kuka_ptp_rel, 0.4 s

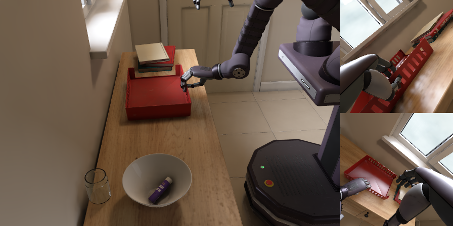R joints -39 4 -6 120 -51 45 61, 528 -81 357, 0 0 -100, 100 0 0, 114, tips 15 -24 137, 21 109 141, 4 109 141, -13 110 136, -28 111 118. L joints -21 51 -6 120 2 -51 -22, 639 17 34, 48 -14 -87, -77 41 -49, 0, tips 22 -56 130, 25 -71 144, 4 -57 144, -12 -52 136, -27 -52 121. Torso joints 525. Camera 746 1143 694, -1 -82 -57, -100 4 -3

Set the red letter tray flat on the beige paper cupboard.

R: PTP_REL {A1 -0.05, A2 -0.10, A3 0.04, A4 0.08, A5 -0.04, A6 0.06, A7 0.07}
L: PTP_REL {A1 -0.03, A2 -0.06, A3 -0.01, A4 0.13, A5 0.02, A6 -0.10, A7 0.00}
L: GRIP(50.5)
L: SET_thumb({thumb_x -4.1, thumb_y 62.5, thumb_z 24.4})
L: SET_index({index_x 0.9, index_y -36.5, index_z 3.9})
L: SET_middle({middle_x -0.5, middle_y -25.2, middle_z 7.1})
L: SET_ring({ring_x 2.1, ring_y -19.7, ring_z 4.0})
L: SET_little({little_x 1.8, little_y -19.7, little_z 4.3})
